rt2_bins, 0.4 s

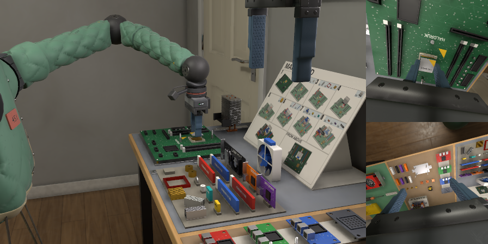R 576 -591 362, 0 0 -100, 0 100 0, 110. L 685 137 43, 0 0 -100, 0 100 0, 36. Base. Camera 324 -1054 435, 25 93 -28, 96 -26 -2

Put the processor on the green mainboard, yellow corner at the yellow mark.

0 128 128 128 128 128 128 0 128 128 120 128 128 128 254 128 128 128
